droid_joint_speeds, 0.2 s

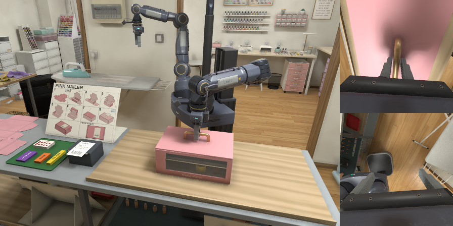R joints 26 -3 24 78 -19 104 -6, 344 -342 434, 0 0 -100, 0 -100 0, 110. L joints -60 -47 -78 103 -65 86 -42, 242 543 160, 0 0 -100, -51 -86 0, 21. Torso joints 562. Base. Camera 600 1376 655, -25 -88 -40, -96 27 0

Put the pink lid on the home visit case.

[0.00, 0.00, 0.00, 0.00, 0.00, 0.00, 0.00, 0.00, 0.06, 0.16, 0.20, -0.15, 0.20, 0.18, -0.09, 0.45, 0.000, 0.000, 0.000, 0.00]
